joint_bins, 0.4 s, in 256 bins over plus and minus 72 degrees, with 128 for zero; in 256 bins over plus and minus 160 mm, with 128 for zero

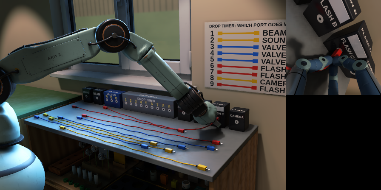R joints 37 60 72 -73 -35 111, 658 -371 47, 82 1 -57, 29 -87 41, 1, tips 0 -10 144, 5 3 144, -8 4 144. Torso joints 236. Base. Camera -403 -844 484, 76 60 -27, 61 -79 -6

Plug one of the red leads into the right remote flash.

127 129 123 124 130 134 0 128 128 128 129 129 129 126 129 129 128 128 128 128
